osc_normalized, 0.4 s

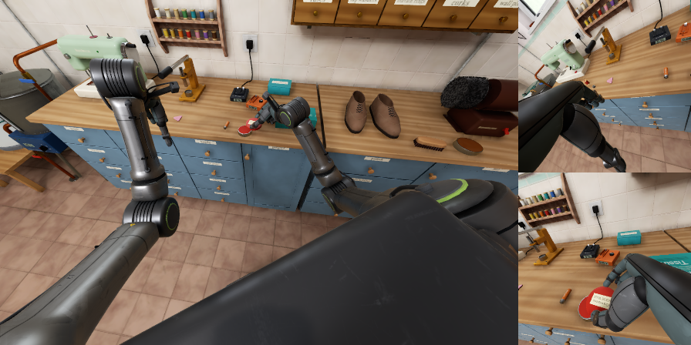R 716 -303 76, 47 52 -71, 75 -67 1, 36, tips 18 19 148, 18 91 149, 7 53 76, -12 51 69, -26 49 62. L 703 43 155, 0 0 -100, -100 0 0, 114, tips 18 13 147, 25 -124 148, 5 -124 149, -15 -125 145, -33 -123 122. Camera 124 -35 544, 55 -27 -79, -43 -90 0

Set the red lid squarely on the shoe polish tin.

[0.119, 0.150, -0.100, 0.007, 0.014, 0.000, 0.64, 0.000, 0.000, 0.000, 0.000, 0.000, 0.000, 0.000, 0.000, 0.000, 0.000, 0.000, 0.000, 0.000, 0.000, 0.000, 0.000, 0.000, 0.000, 0.000, 0.000, 0.000, -1.00, 0.000, 0.000, 0.000, 0.000, 0.000, 0.000, 0.000, 0.000, 0.000, 0.000, 0.000, 0.000, 0.000, 0.000, 0.000]
